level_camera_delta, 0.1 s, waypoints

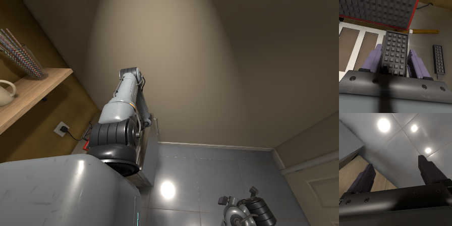R 294 706 1, -1 100 4, 84 3 -55, 94. L -380 760 436, -80 60 3, 4 0 100, 55. Base. Head 83 50. Camera 878, 0 76 65, 100 0 0

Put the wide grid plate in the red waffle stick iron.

R500500500 L486518492500501500490 B500500500 E499500
